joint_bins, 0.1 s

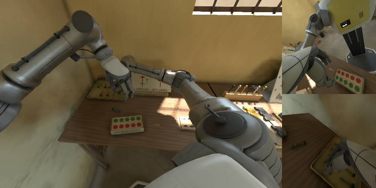R joints 51 51 -42 91 85 -73 -18, 683 -241 868, -15 -6 -99, 48 87 -12, 0, tips 19 44 122, 20 56 123, 7 48 70, -11 45 63. L joints 87 13 -47 91 119 -97 -55, 444 -163 1081, 0 0 -100, 92 38 0, 55, tips 13 -15 134, 26 -86 135, 6 -86 135, -11 -43 72. Torso joints 682. Base. Head -34 43. Camera 125 -49 1386, 60 -41 -69, -57 -82 0

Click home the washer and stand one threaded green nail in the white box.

122 134 132 137 130 129 132 0 128 128 128 128 128 128 128 128 128 128 128 128 126 127 127 126 126 128 125 135 128 128 128 128 128 128 128 128 128 128 128 128 128 128 128 128 128 128
